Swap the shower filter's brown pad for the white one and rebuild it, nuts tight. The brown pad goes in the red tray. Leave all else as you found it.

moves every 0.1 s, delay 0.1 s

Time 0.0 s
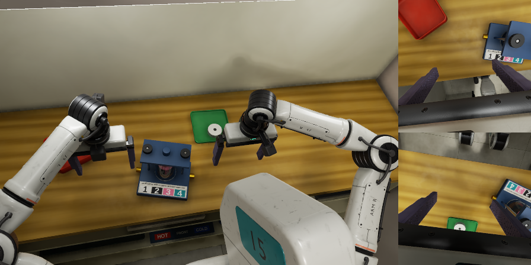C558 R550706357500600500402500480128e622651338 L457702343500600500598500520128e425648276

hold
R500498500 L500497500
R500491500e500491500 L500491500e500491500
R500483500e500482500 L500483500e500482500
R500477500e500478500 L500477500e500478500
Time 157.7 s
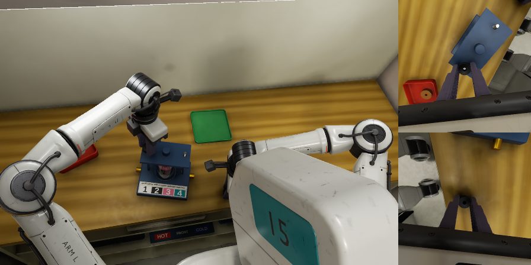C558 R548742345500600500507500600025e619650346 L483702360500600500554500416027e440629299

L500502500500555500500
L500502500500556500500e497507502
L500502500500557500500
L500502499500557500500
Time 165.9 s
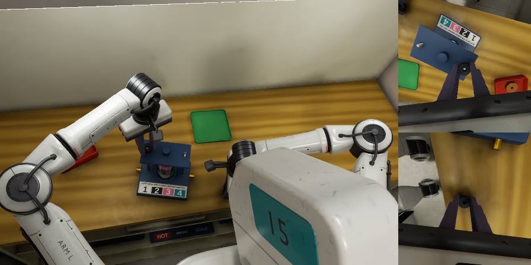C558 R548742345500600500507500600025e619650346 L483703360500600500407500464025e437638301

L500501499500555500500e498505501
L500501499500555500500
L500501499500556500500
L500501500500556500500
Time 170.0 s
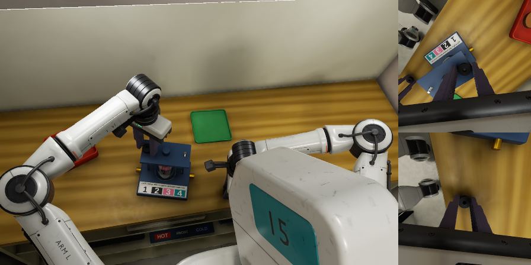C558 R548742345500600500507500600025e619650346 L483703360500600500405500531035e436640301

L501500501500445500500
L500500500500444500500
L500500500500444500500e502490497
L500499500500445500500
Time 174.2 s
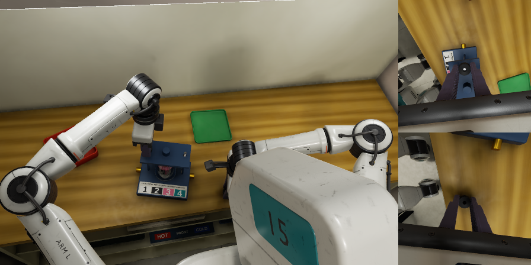C558 R548742345500600500507500600025e619650346 L483703360500600500526500597027e435646303

L500500500500556500500
L500500500500556500500
L500500500500555500500
L500500500500555500500
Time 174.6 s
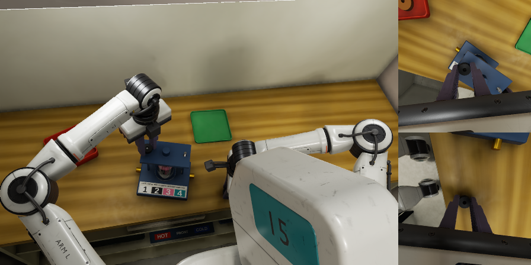C558 R548742345500600500507500600025e619650346 L483703360500600500589500546027e435648304

L500500500500556500500
L500500500500556500500
L500500500500552500510e500501500
L500500500500532500508
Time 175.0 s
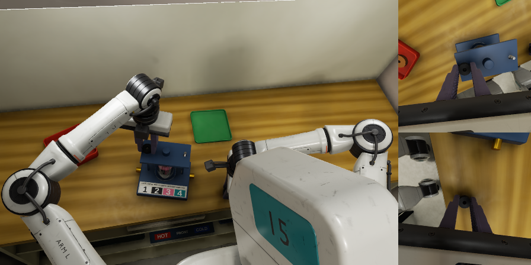C558 R548742345500600500507500600025e619650346 L483703360500600500594500466027e435650304

L500500500500512500500
hold
hold
hold
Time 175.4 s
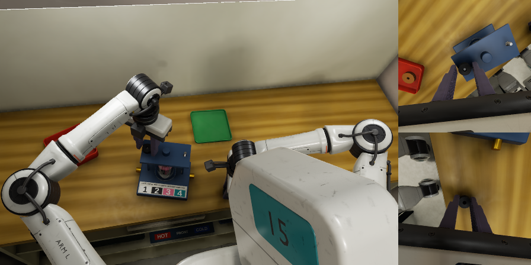C558 R548742345500600500507500600025e619650346 L483703360500600500590500456035e435650304

hold
hold
L500500500500476500500
L500500500500453500500
L500500500500445500500
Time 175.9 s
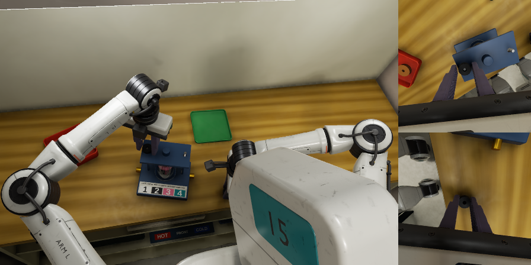C558 R548742345500600500507500600025e619650346 L483703360500600500599500489035e435649304

L500500500500445500500
L500500500500444500500e500493498
L500500499500444500500
L500500499500445500500
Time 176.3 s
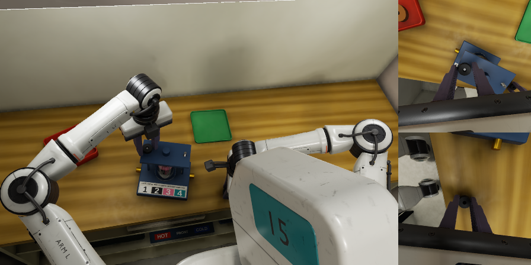C558 R548742345500600500507500600025e619650346 L483703360500600500574500567035e435647303

L500500500500445499500
L500500501500444499500
L500500500500444500500e501493498
L500500500500444500500
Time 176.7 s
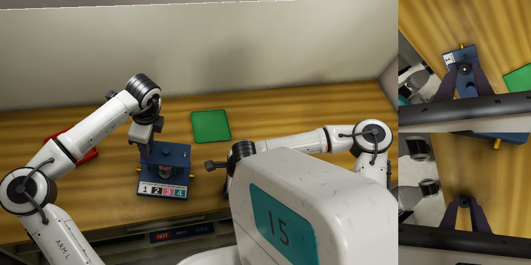C558 R548742345500600500507500600025e619650346 L483703360500600500500500600035e435645303

L500500500500444500500
L499500500500445500500
L500499500500445500500e501492498
L501500500500444500500
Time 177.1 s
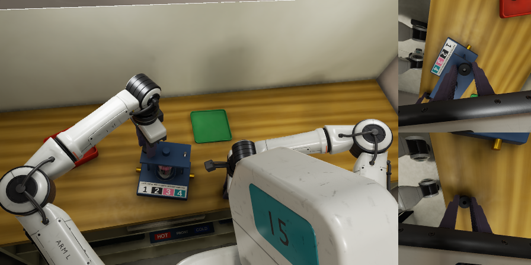C558 R548742345500600500507500600025e619650346 L483703360500600500426500567035e435642302

L500500500500444500500
L500500500500445500500
L500500500500445500500e502491497
L500500500500444500500
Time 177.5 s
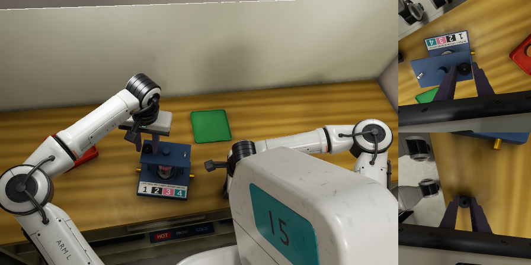C558 R548742345500600500507500600025e619650346 L483703360500600500400500490035e436639301

L500499500500444500500
L500500500500445500500
L500501500500445501500
L500500500500444501500e504490498
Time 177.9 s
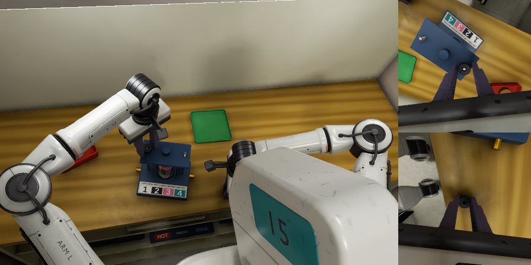C558 R548742345500600500507500600025e619650346 L483703360500600500440500420035e437636301

L500499500500444500500
L500500500500444500500
L500500500500444500500
L500500500500445500500e505488497
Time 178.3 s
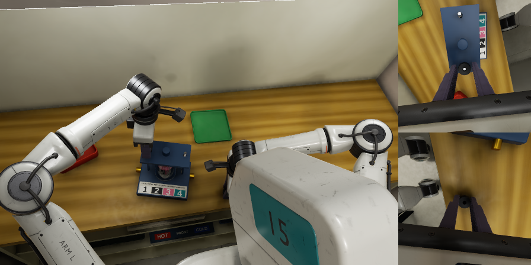C558 R548742345500600500507500600025e619650346 L483703360500600500521500402035e439632300

L500500500500449500500
L500500500500468500500
L500500500500488500500
hold
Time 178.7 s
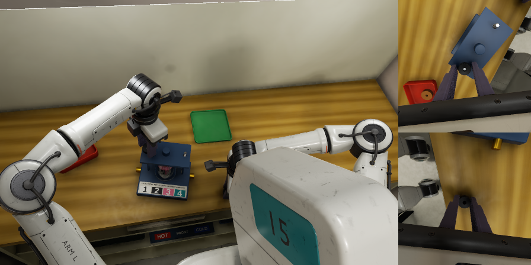C558 R548742345500600500507500600025e619650346 L483703360500600500565500424035e440629299

L500500500500500500465
hold
hold
hold
hold
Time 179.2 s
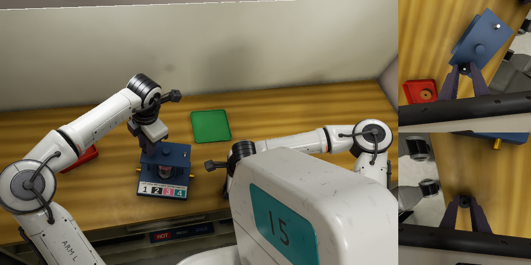C558 R548742345500600500507500600025e619650346 L483703360500600500565500424026e440629299

hold
L500500500500504500500
L500500500500523500500
L500500500500544500500
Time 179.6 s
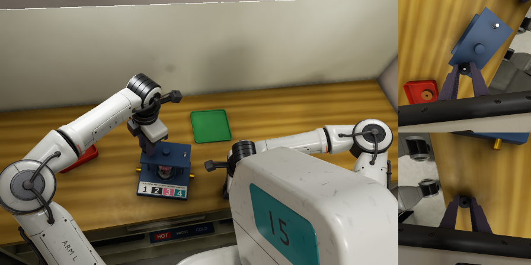C558 R548742345500600500507500600025e619650346 L483703360500600500553500415025e440630299

L500500500500554500500
L500500500500556500500
L500500500500556500500
L500500500500555500500
